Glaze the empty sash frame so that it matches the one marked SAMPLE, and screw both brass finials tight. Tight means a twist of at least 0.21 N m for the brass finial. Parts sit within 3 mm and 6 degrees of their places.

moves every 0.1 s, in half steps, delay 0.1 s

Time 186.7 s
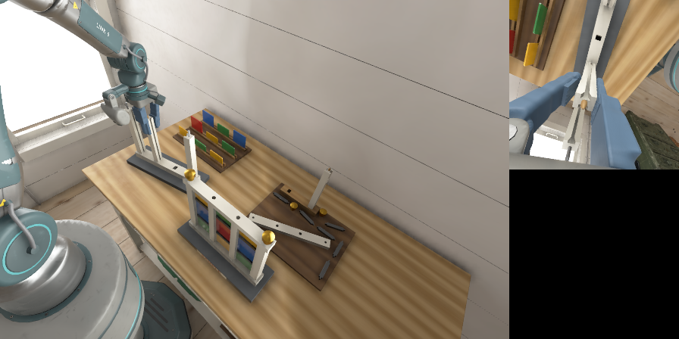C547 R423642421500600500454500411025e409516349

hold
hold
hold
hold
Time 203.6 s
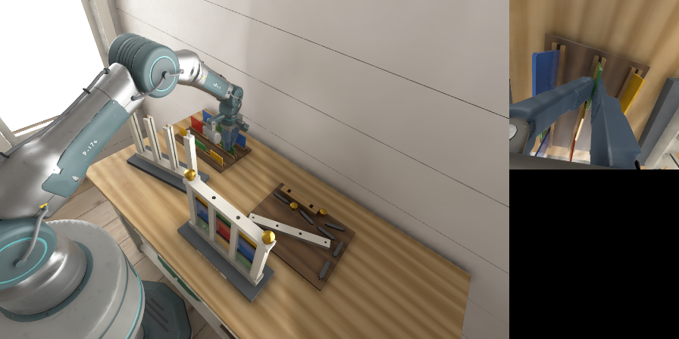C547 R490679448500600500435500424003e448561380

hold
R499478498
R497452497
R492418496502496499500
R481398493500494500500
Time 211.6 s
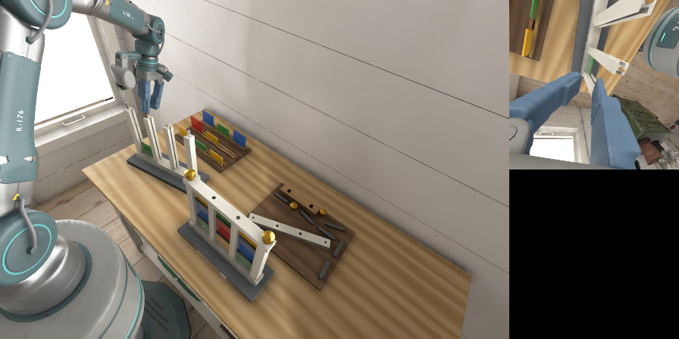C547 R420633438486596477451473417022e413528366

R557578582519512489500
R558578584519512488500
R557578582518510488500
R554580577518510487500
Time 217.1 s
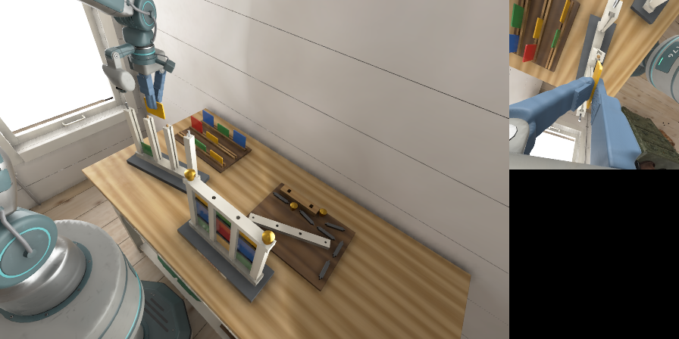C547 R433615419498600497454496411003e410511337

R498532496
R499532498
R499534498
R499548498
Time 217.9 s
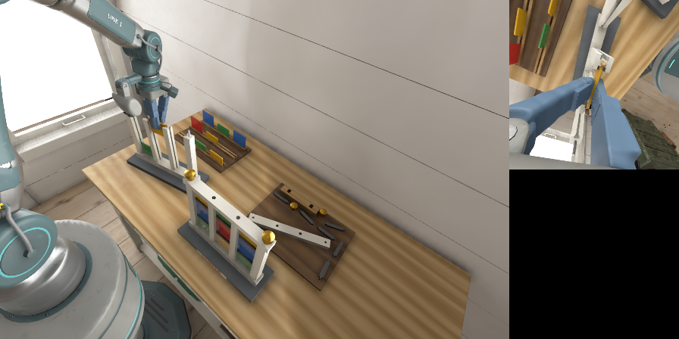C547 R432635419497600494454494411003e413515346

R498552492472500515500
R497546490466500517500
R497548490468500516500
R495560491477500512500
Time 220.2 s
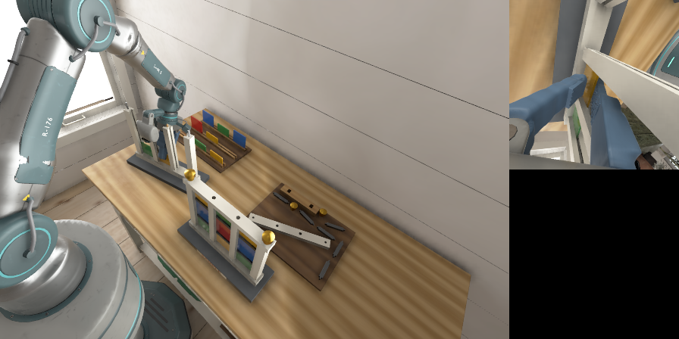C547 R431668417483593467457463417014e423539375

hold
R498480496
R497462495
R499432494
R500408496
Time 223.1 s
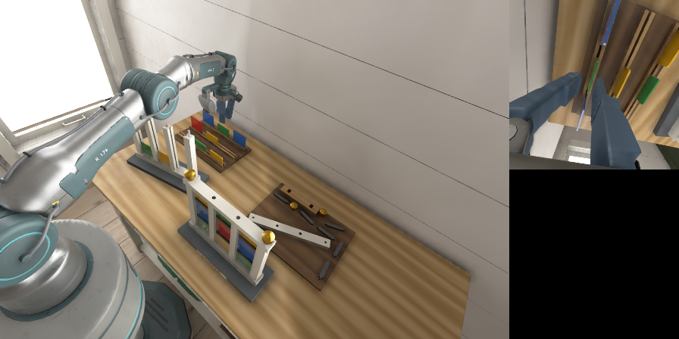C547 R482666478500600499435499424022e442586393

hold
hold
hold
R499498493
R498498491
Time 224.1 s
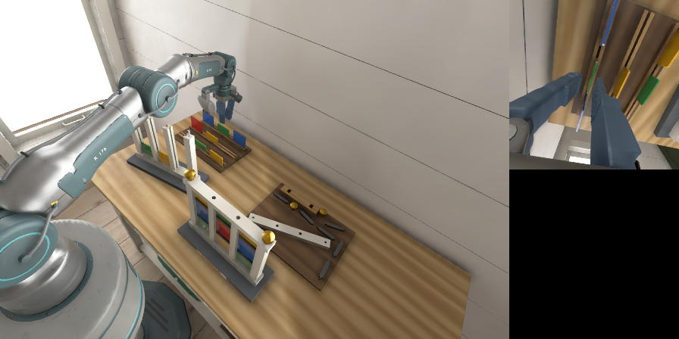C547 R482666477500600500435500424022e442584392

R499542498
R502544499
R500540497
R500532497
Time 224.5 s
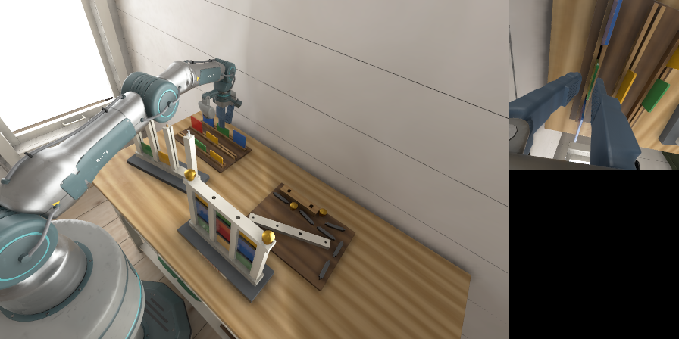C547 R482674478500600499435500424022e443589393

R500516497503498500500
hold
hold
R499496496500500500484
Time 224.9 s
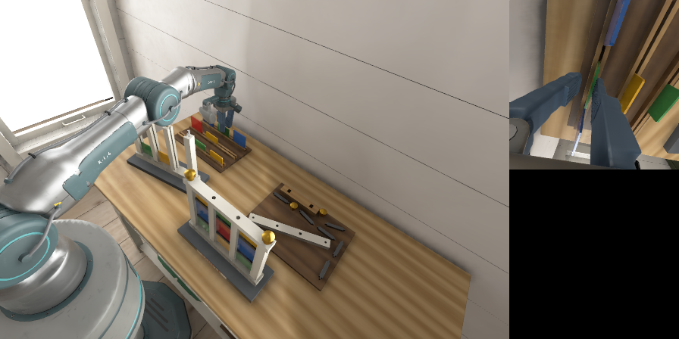C547 R482679478500600500436500423022e443591393

hold
hold
hold
hold
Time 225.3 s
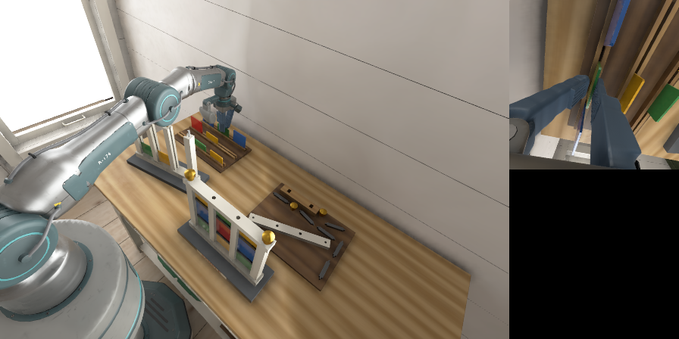C547 R482679478500600500436500423004e443592394

hold
R499498496500500500497
hold
hold
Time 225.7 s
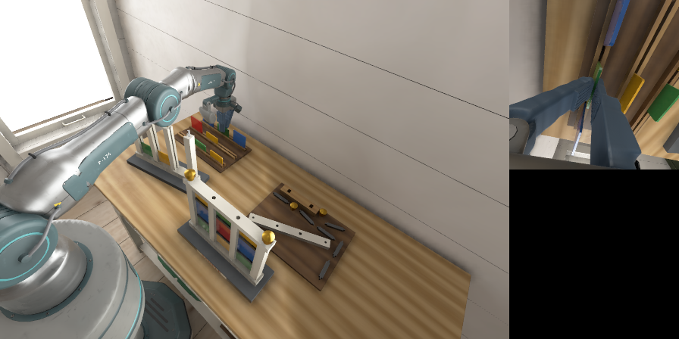C547 R482679478500600500436500423003e443592394

R499476496
R498452494
R493418482
R487398469
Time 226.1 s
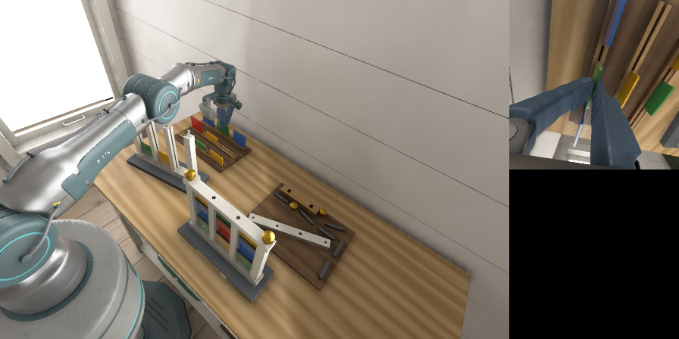C547 R482673478500600500436500423003e443589393

R475394445500496500500
R467406426498494501500
R460416411498492501500
R459420407498492501500
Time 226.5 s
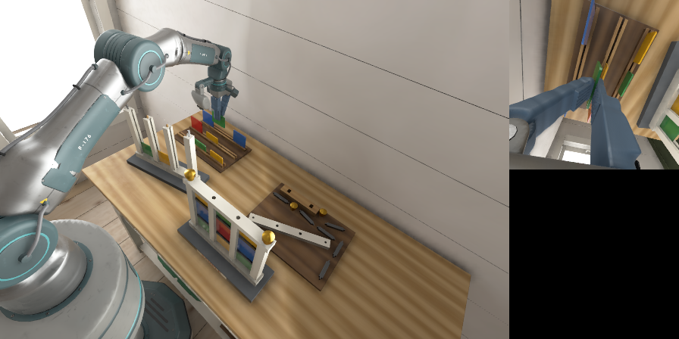C547 R477654467500600500438500422003e439562385

R459422405498492501500
R459422406497492502500
R459422406497492502500
R460422406497492502500
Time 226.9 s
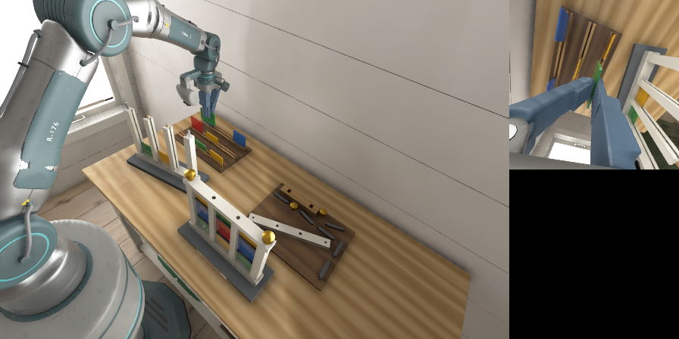C547 R468638448500600500443500418003e432537370

R460422406497492502500
R459422407496492501500
R459422407496492501500
R458422408498492501500
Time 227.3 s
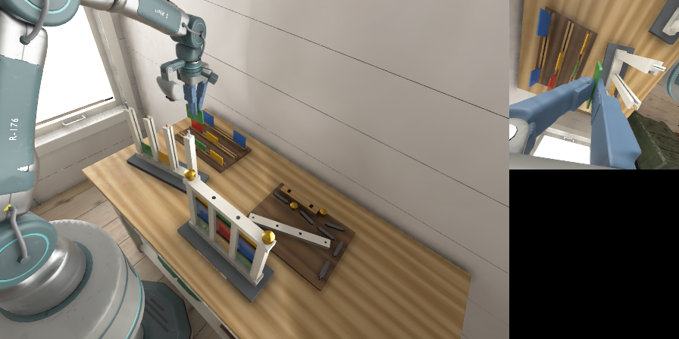C547 R460623429500600499447499415003e425521353

R460426407497490502500
R462438413497490502500
R473474440497492502500
R485510467
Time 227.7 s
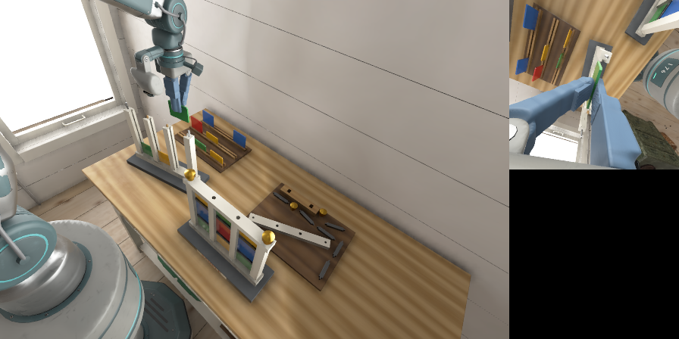C547 R452610412499600499453498412003e416510334

R496520488
hold
hold
hold
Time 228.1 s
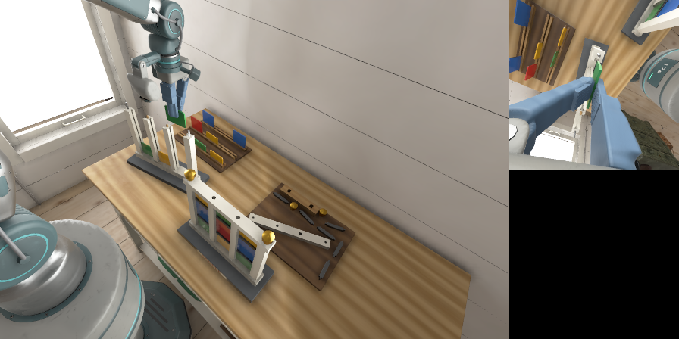C547 R451613409498600497454497411003e415510332

hold
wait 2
R500498500
hold
R498498501
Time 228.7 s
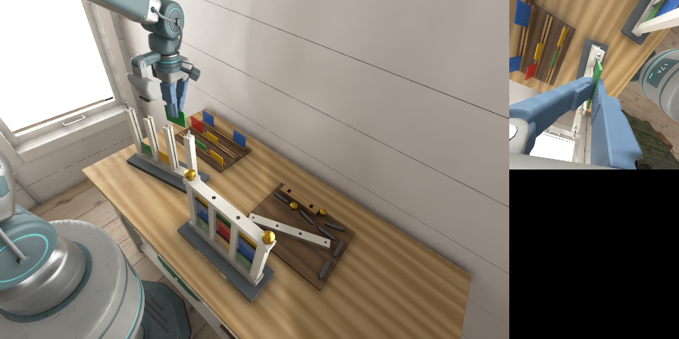C547 R451612409498600497454497411003e415510332

hold
R499498498
hold
R501506497
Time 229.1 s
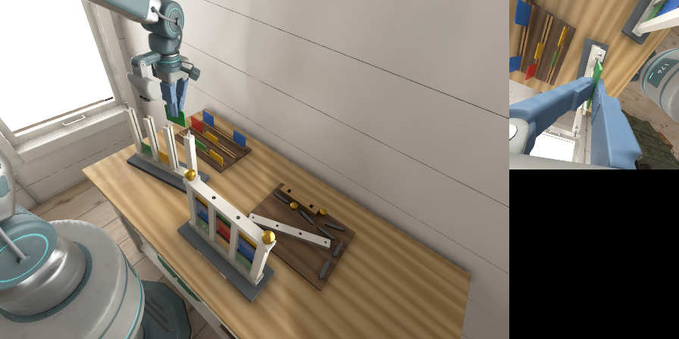C547 R451613410498600497454497411003e415510332

R498520496
R498530496
R498534496
R498532496
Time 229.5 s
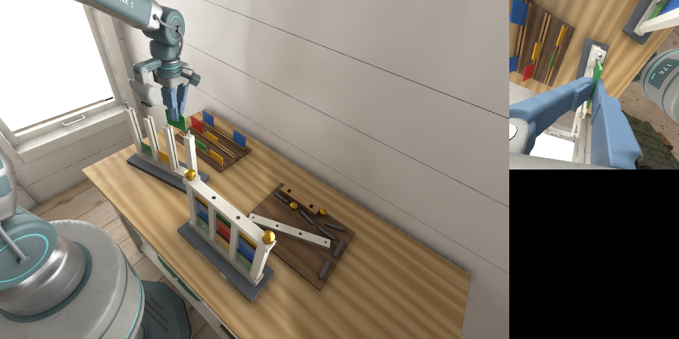C547 R451617409498600497454497411003e416510333

R498532496
R499540498
R501554497
R501564497496500502500
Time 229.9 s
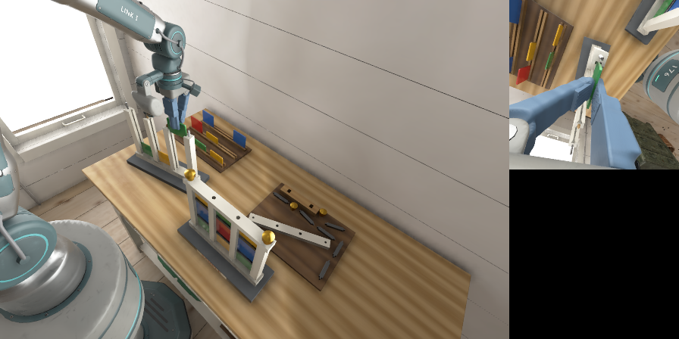C547 R451625409498600497454497411003e417511336

R498570496491500505500
R497566495484500508500
R496556493475500513500
R495548491468500517500
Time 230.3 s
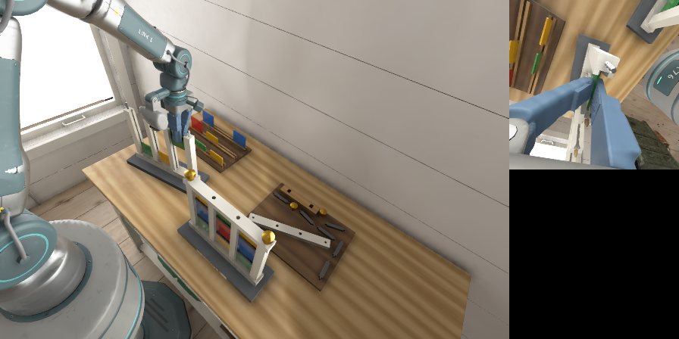C547 R451639409494599489454488412003e421516346

R495546491466500517500
R497554490472500515500
R498568492482500509500
R497578495
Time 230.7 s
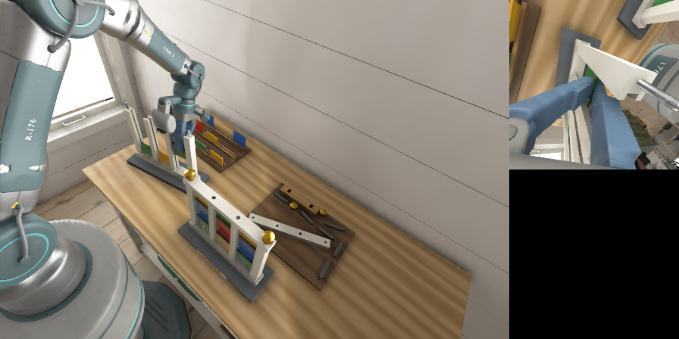C547 R450650408484594469457465417003e428527360

R498580496
R498570496
R501552497
R501530497
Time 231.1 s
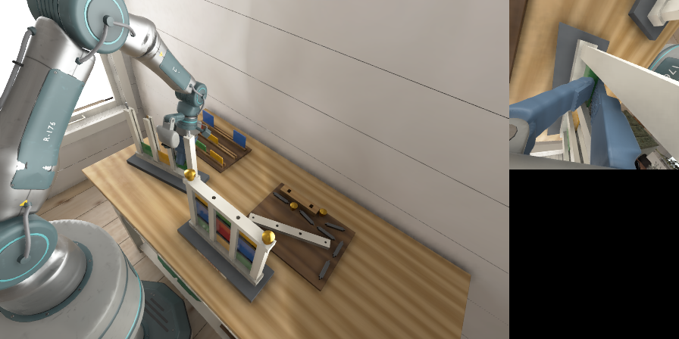C547 R450665408483593467457463417003e432535368

hold
R498500496
hold
hold
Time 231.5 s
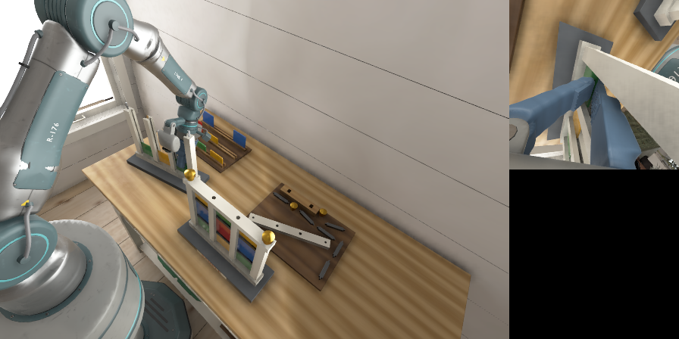C547 R450668408483593468457464417003e433537370

R499500498498500501508
hold
hold
hold
hold
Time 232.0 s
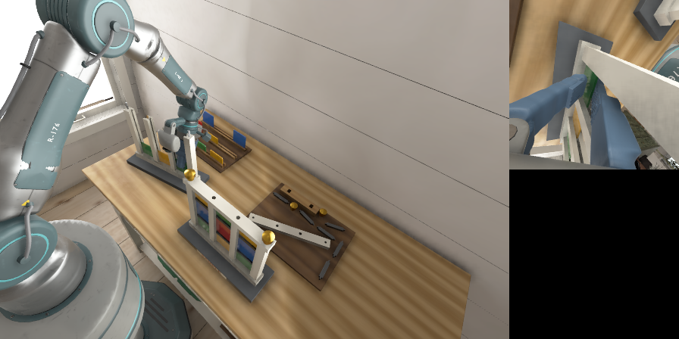C547 R450668408483593467458463417014e433538370

hold
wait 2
R498478496
R497456495
R498424496
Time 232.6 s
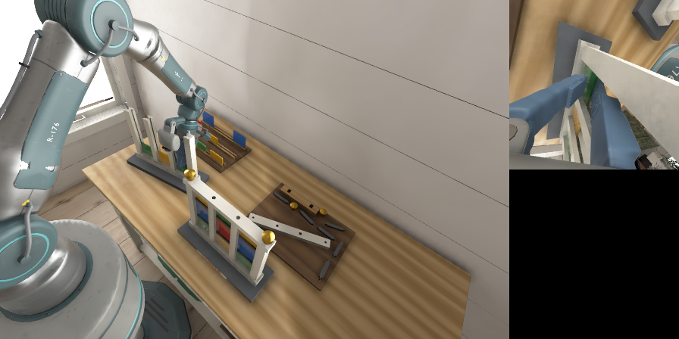C547 R450666408483593467458463417014e433537370

R500400496
R501380497
R501370497
R499368498
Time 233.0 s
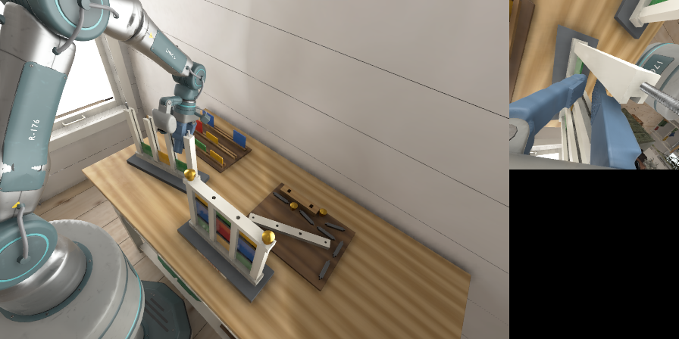C547 R450646407483593468457464417014e429528361

R502370495
R518378486
R538396474498506501500
R560448460500530500500
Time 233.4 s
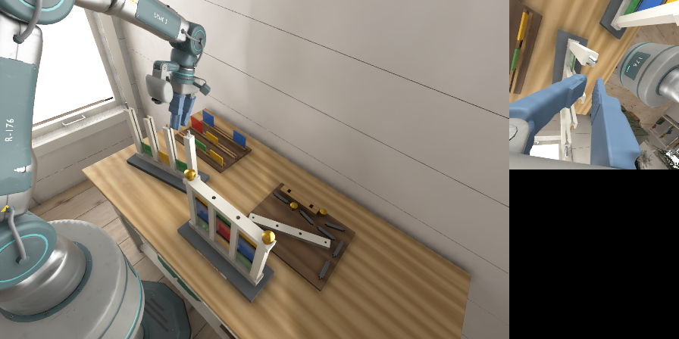C547 R452620406483593468457464417014e425520351

R578504450500554500500
R589546443498560501500
R591562441500554500500
R591568442500550500500
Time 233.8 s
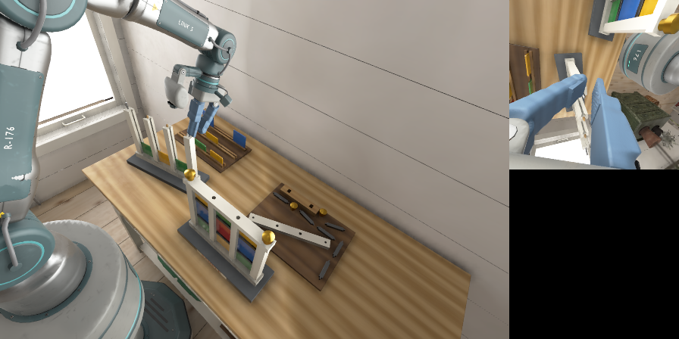C547 R468622396473593475432463436014e432519345

R589568442501550498500
R591568442501550498500
R590566441499548497500
R591566443499548497500
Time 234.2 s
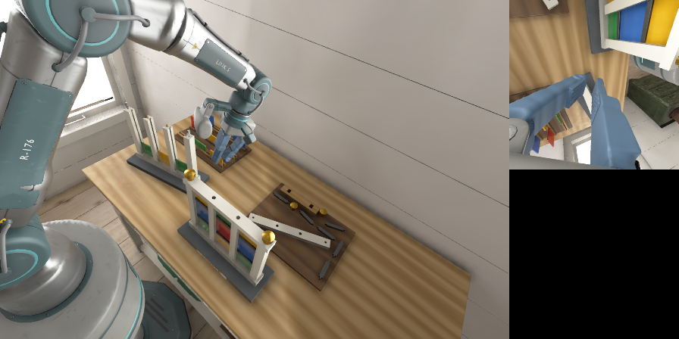C547 R486637385466593486414463464014e446524342

R591566444501548498500
R592568444501548498500
R592568444501550496500
R592566445500550496500
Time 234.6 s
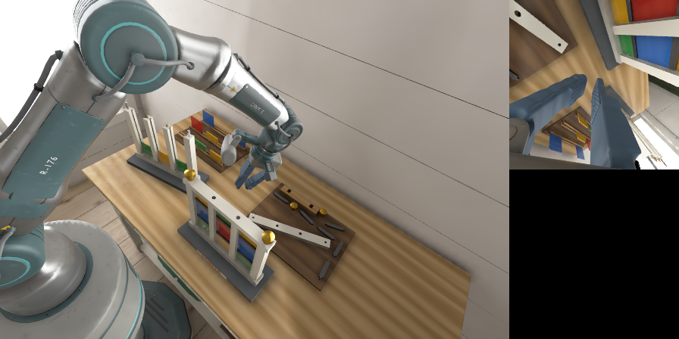C547 R505651373463593498407463495014e461532338

R590566445500550496500
R592566444500548498500
R590566446500548498500
R589564445499548496500
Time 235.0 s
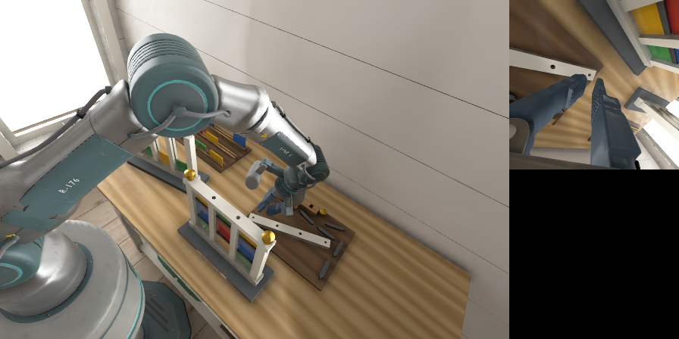C547 R524665362465593511411464528014e475543331

R584560449499546496500
R568548460499536498500
R547532474501524497500
R523514488501512497500
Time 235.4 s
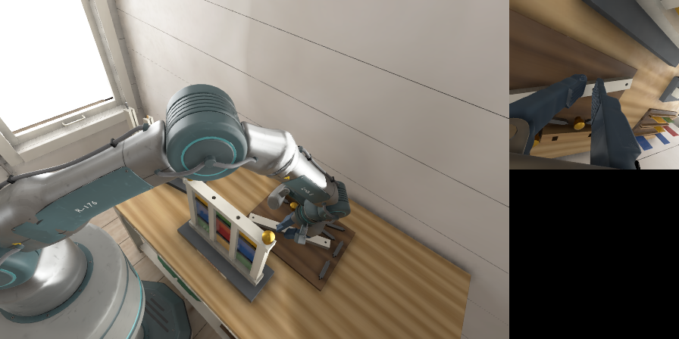C547 R540676353469593519423464552014e486555323

hold
hold
hold
hold
